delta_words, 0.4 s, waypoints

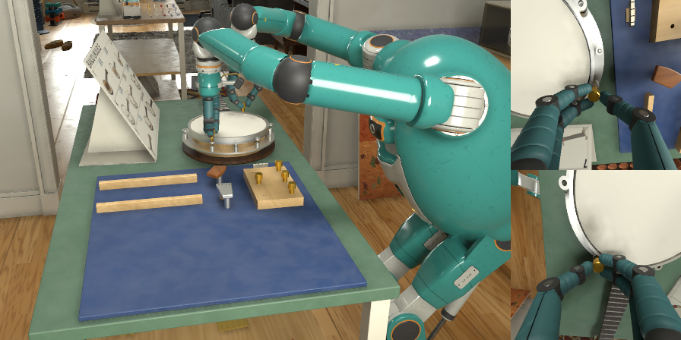R -32 474 1537, -1 100 -1, -92 -1 -39, 7, tips 0 -12 145, 12 12 146, -12 13 146. L -110 474 1315, 0 100 1, 0 1 -100, 8, tips 0 13 145, 12 -14 146, -12 -10 145. Base. Camera 568, 0 41 91, 100 0 0

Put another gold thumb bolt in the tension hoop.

R down 5 close 7t500512495i500493498m500490496 L down 6 close 8t500492497i500508497m500503499
